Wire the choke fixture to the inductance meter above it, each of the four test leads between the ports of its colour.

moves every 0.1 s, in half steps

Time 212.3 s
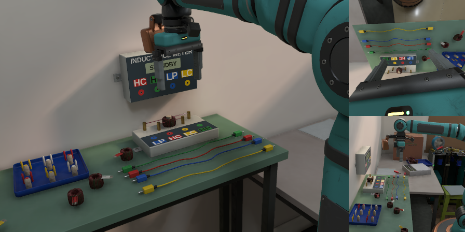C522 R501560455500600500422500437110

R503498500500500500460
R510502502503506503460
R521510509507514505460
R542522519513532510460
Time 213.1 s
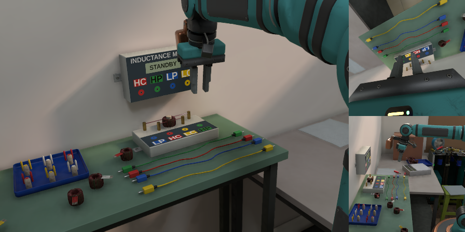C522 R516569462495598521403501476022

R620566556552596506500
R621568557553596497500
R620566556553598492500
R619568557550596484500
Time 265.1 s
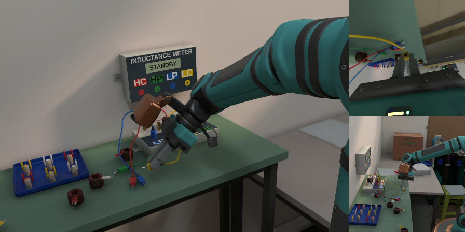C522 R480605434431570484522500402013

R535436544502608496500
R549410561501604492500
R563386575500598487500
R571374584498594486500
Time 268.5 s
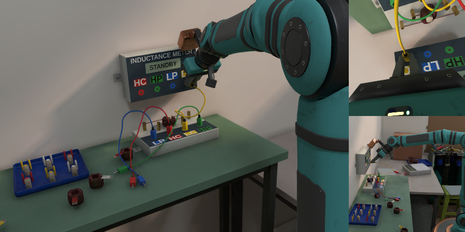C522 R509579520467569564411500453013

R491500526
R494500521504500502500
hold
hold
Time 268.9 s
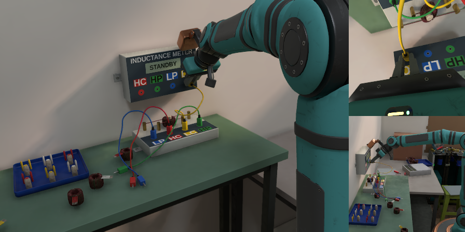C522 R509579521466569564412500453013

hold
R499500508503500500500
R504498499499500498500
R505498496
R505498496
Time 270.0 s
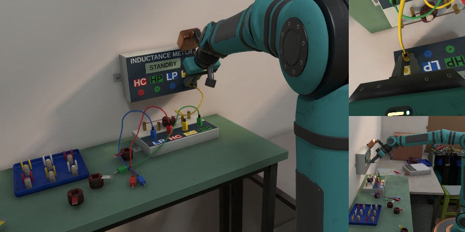C522 R509579521466569564412500453023

hold
hold
R508494494
R514484483
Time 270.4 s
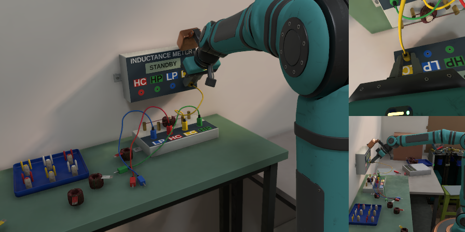C522 R509578520467570564412501453022

R522470464
R528454440
R525454411497494500500
R513462379493488498500
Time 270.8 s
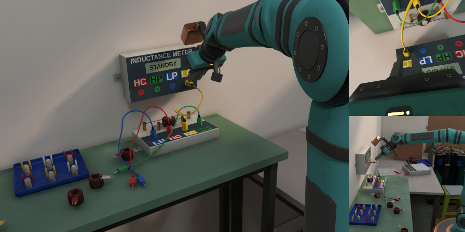C522 R513572510466570563412500452022

R500478354489480493500
R487490336488474492500
R479500329487470490500
R474508326487466490500
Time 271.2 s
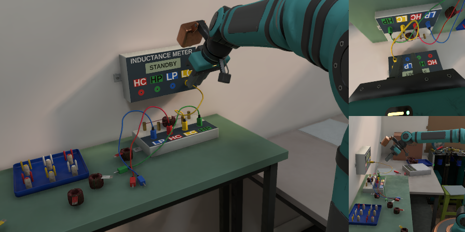C522 R510570485461575554420501440022

R467516327485460489497
R458530332485448489500
R443546342486434486500
R429564353487420485500
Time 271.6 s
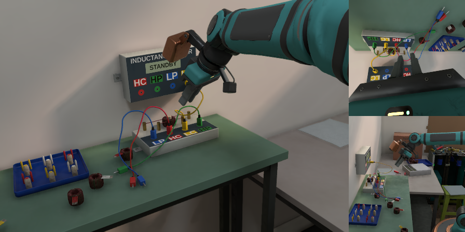C522 R503575459454581536440502420019

R418578368489408483500
R410590380490398482500
R406596391493392482500
R405598397495388481500
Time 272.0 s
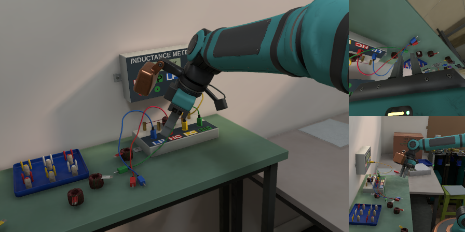C522 R488589440452587507490502401019

R415592412497388484500
R432578432498388488500
R453562456499388493500
R472546479499388496500
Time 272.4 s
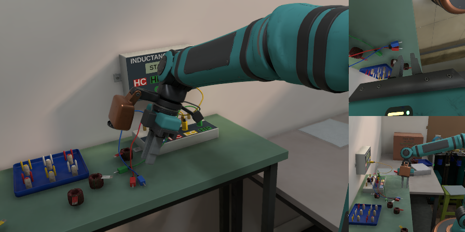C522 R477602430463591480549501413019

R486534493499386498500
R494528502498386501500
R498526507497388500500
R499526508497388500500
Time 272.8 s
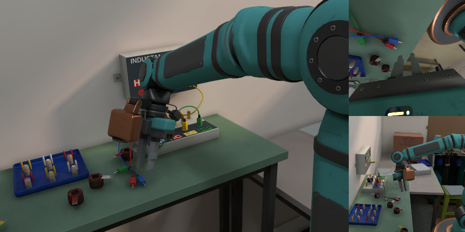C522 R476606430482591462590500457019

R498526507497390500500
R500524506497396500500
R500518506500410500500
R501514504500432500500
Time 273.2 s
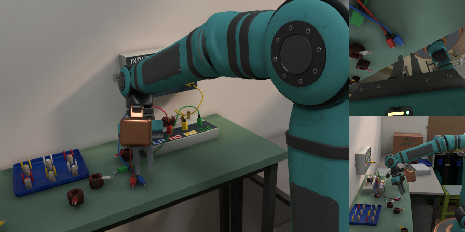C522 R476610431504591458599500511019

R501508504500454500500
R501504502
hold
hold
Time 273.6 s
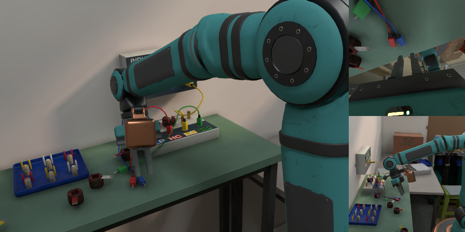C522 R475611431511591459597500526019

hold
hold
R504510502
R504522502
R503534503
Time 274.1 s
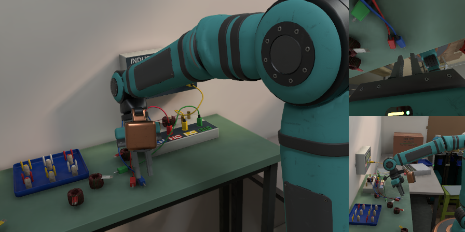C522 R476613431511591459597500526019

R501538502
R503538500
R503532500
R503520500
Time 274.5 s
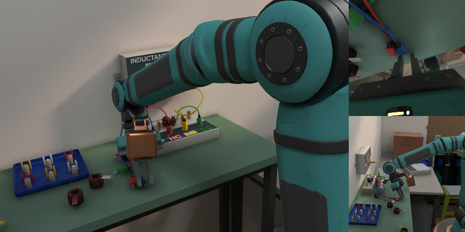C522 R476619432511591459597500526019

hold
hold
hold
R503500500500500500481
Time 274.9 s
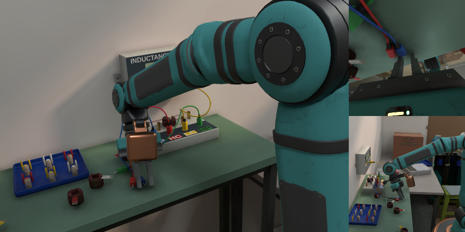C522 R475620432511591459597500526018

hold
hold
hold
hold
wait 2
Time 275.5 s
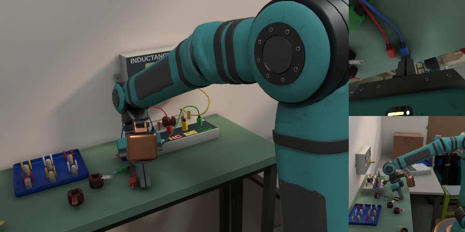C522 R476620432511591459597500526002

R503498495500508500500
R505498488500518500500
R509498477500536500500
R513498468500548500500
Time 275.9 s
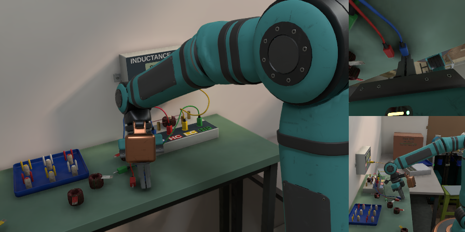C522 R476620430506591458599500514002

R513498468500548500500
R511498475501540502500
R507500486
R505498493500512500532
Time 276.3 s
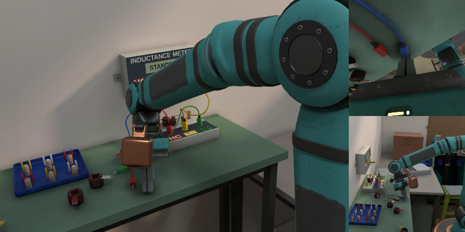C522 R477620426497591458600500494004

hold
hold
hold
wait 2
R505498503494492502500
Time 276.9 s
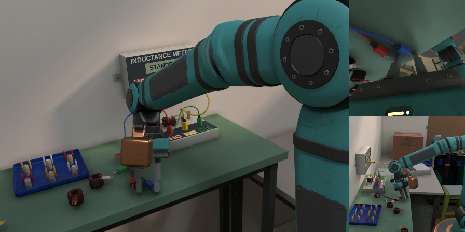C522 R477620426497591458600499493034

R509498511486484502500
R510498521474476501500
R508496528467474501500
R505496530466476500500
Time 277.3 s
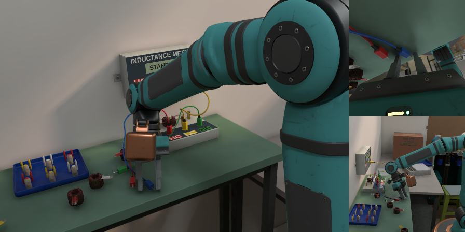C522 R478620428502586448600500503034

R502496527470480499500
R500498518480488498500
R499498508489494499500
R500498503
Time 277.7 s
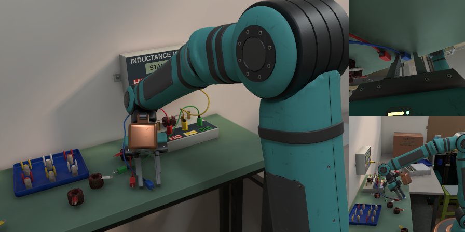C522 R478619432507578438599501511034

hold
hold
R503500500500500500466
hold
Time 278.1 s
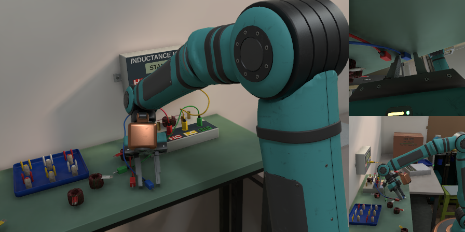C522 R478619432507578437599501512028

hold
hold
hold
hold
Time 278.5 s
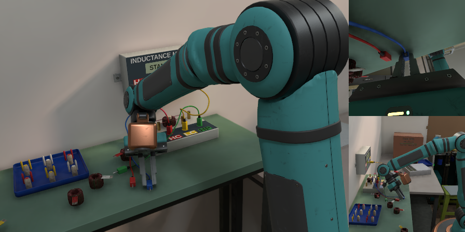C522 R478619432507578437599500512013

R503484500503510500500
R503468500506522500500
R503446500510542499500
R501434502513562500500
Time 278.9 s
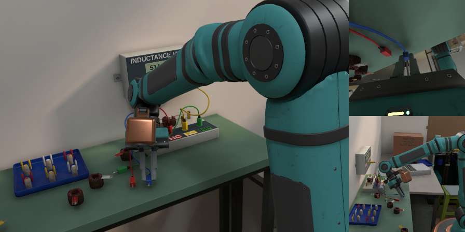C522 R478614432499580439600500498013

R503442503510582499500
R501454504507596499500
R502468506503604500500
R501474504501608502500
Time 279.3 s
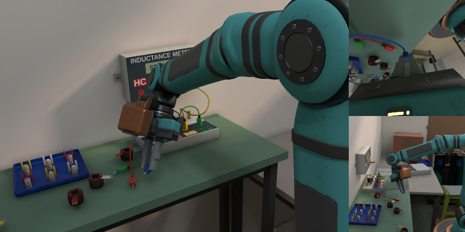C522 R478607433471582451586499449013

R501476504501610502500
R504476505501610502500
R502476506501610502500
R505474506501610502500
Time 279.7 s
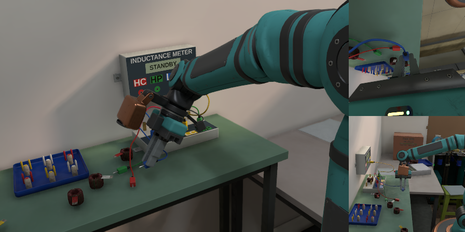C522 R478604433448582476542499409013

R509464514500610500500
R518448524502610499500
R535420544502608496500
R548396564500606494500
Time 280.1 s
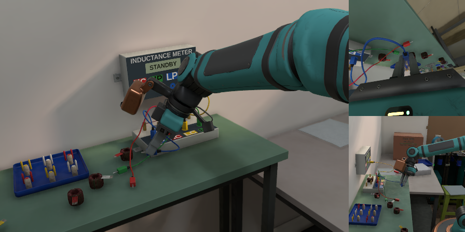C522 R481595438445583508483499401013

R560376580500602494500
R567372592500598494500
R573388608502590496500
R577410626504580499500
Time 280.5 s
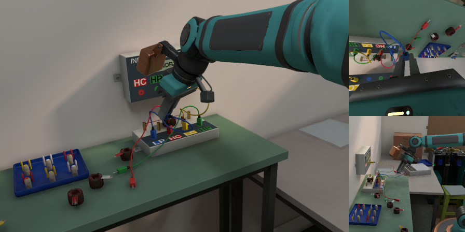C522 R491577452458584533436499423013

R579444643508564504500
R578472654511550507500
R573494658514540507500
R566506659514534507500
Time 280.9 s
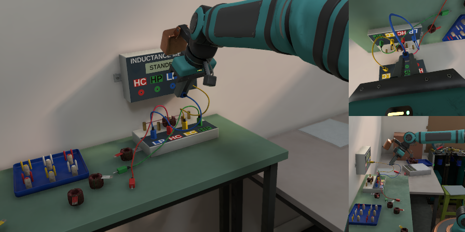C522 R502572476467581548417499444013

R542514653512526505500
R516522643511518504500
R488528628
R469532612
